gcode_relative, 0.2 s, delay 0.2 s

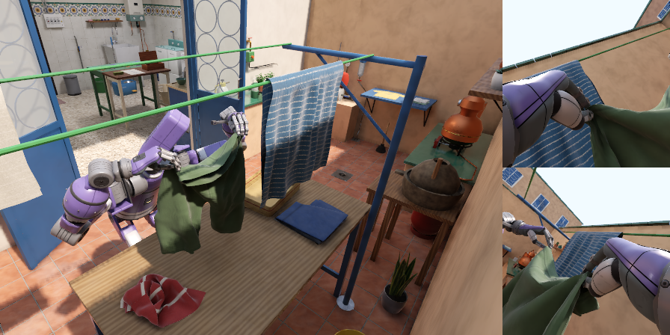R 516 -125 506, 35 74 -57, 24 52 82, 0, tips 15 49 120, 21 59 126, 2 55 125, -12 51 122. L 517 183 526, 76 -45 -47, -41 24 -88, 0, tips 18 -45 121, 21 -59 126, 5 -53 124, -13 -51 121. Base. Camera 1250 -602 995, -56 66 -50, 75 66 4

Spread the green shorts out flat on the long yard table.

T1 G91 G1 X-18.4 Y-3.5 Z0.0 A0.5 B-0.3 C-0.5 S0.0
T2 G91 G1 X-17.3 Y3.2 Z-0.5 A-0.2 B-0.4 C0.0 S0.0
